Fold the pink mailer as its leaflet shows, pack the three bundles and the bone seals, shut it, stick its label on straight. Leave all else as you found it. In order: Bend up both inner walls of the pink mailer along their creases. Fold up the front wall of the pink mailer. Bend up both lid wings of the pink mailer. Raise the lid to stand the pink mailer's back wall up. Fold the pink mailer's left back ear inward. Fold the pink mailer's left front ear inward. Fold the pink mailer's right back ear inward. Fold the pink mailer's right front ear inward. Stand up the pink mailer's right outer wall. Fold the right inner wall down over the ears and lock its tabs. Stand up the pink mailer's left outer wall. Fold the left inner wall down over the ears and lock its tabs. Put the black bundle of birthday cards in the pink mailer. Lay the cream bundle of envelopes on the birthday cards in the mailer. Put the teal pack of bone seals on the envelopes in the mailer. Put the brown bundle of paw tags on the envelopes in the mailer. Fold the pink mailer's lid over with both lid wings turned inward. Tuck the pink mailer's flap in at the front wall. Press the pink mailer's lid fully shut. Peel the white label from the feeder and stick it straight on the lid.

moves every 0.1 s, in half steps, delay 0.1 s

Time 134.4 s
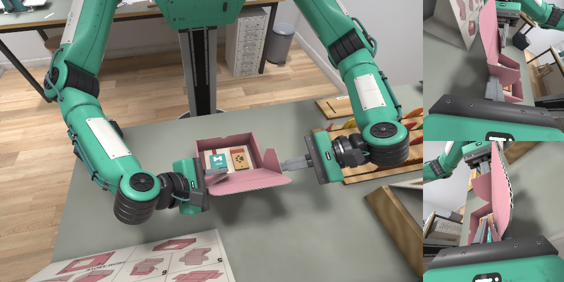C553 R507614306576550541516547413025e409583357 L539614311416553505482463591000e607587399

R495484535478500497500 L492482534491502499500
R493482536458500493500 L493482536480500496500
R494486538449498492500 L491486537464500493500
R494490538448498490500 L492490539453500492500
R493494536450498489500 L493494536449500492500
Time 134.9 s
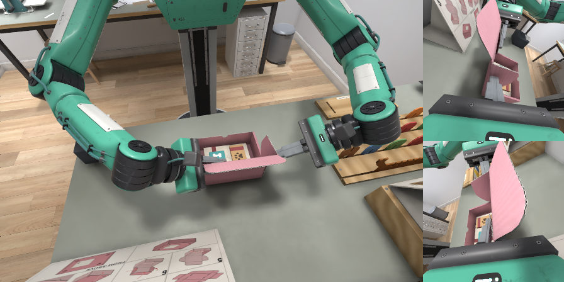C553 R505610314578556527517523404009e395584362 L537611319417556497481477595000e615588408

R493498536448500490500 L493498536448500490500
R493502536448500490500 L493502536448500490500
R492506539448498490500e452514539 L491504537448500490500e528514560
R493510536450498489500e456516540 L491508537449500492500e526514561
R493512536450500489500e459518543 L492512534448500490500
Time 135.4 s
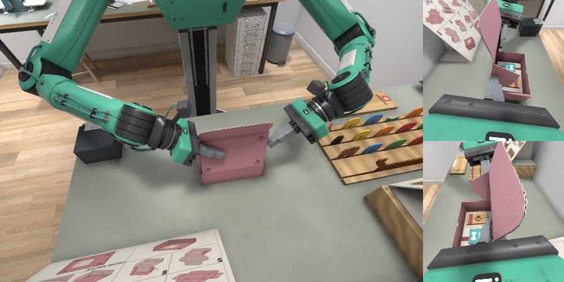C553 R504610323583556501517476404009e381588372 L535611328422556471482524595000e624592424

R494516534450500489500 L494516534448500490500
R495516531452498488500 L493514530451500491500
R496512520468498494500 L494510521469500495500
R499502509489500497500
L500500500498500501500
